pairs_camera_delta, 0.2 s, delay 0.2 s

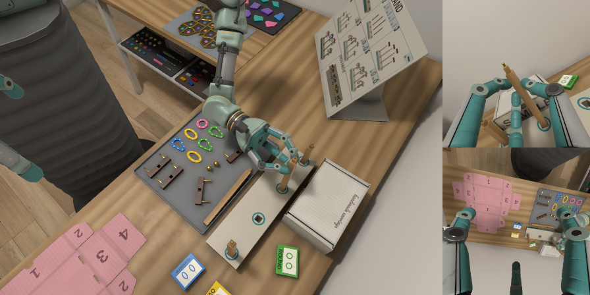R -281 -7 312, 3 51 86, 87 -44 23, 142, tips 0 -82 147, 71 41 147, -71 41 147. L 156 38 600, 68 61 -41, -73 60 -32, 17, tips 0 17 147, 14 -9 145, -14 -8 145. Base. Camera 690, -3 -52 -86

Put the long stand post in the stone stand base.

R: rotation rx=+0.0 ry=+0.1 rz=+0.0 | L: position x=+0 y=+6 z=+10 grip=-15 thumb thumb_x=+0 thumb_y=-6 thumb_z=-2 index index_x=+0 index_y=+3 index_z=+0 middle middle_x=+0 middle_y=+4 middle_z=+0 | base forward=+0 left=+0 turn_left=+0.0
